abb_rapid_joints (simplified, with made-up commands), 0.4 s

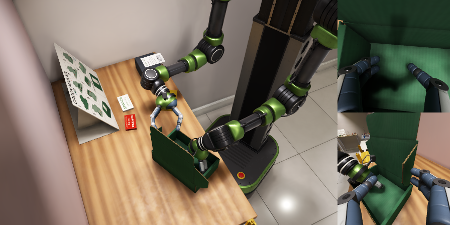R joints 14 -2 100 77 -99 17, 547 -113 169, 71 64 -29, 67 -74 1, 72, tips 0 -45 146, 12 44 147, -12 44 147. L joints -17 5 90 32 -65 91, 573 39 22, 44 5 -90, -1 -100 -6, 60, tips 0 39 146, 12 -38 147, -12 -38 146. Torso joints 658. Base. Camera 1060 364 1158, -46 -41 -79, -66 75 -1
T_ROB_R: MoveAbsJ [13.6,-2.3,100.3,77.5,-98.6,17.0], v10, fine, tool0;
T_ROB_R: g_MoveTo 72.0;
T_ROB_R: Set_thumb [0.0,-45.0,145.7];
T_ROB_R: Set_index [11.5,44.2,146.6];
T_ROB_R: Set_middle [-11.5,43.9,146.9];
T_ROB_L: MoveAbsJ [-17.1,5.2,90.4,31.9,-65.3,91.0], v10, fine, tool0;
T_ROB_L: g_MoveTo 59.8;
T_ROB_L: Set_thumb [0.0,39.0,145.7];
T_ROB_L: Set_index [11.5,-37.9,146.6];
T_ROB_L: Set_middle [-11.5,-37.9,146.4];
Set_torso [658.3];
Set_base [0.0,0.0,0.0];

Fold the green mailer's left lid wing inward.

T_ROB_R: MoveAbsJ [13.6,-8.2,106.4,76.5,-97.6,18.9], v80, fine, tool0;
T_ROB_R: g_MoveTo 61.3;
T_ROB_R: Set_thumb [0.0,-40.0,145.6];
T_ROB_R: Set_index [11.5,39.2,146.6];
T_ROB_R: Set_middle [-11.5,38.9,146.9];
T_ROB_L: MoveAbsJ [-16.8,4.9,93.9,31.7,-68.6,92.8], v40, fine, tool0;
T_ROB_L: g_MoveTo 70.5;
T_ROB_L: Set_thumb [0.0,48.6,146.2];
T_ROB_L: Set_index [11.5,-38.3,146.6];
T_ROB_L: Set_middle [-11.5,-40.4,147.7];
Set_torso [657.5];
Set_base [-0.1,0.0,0.0];
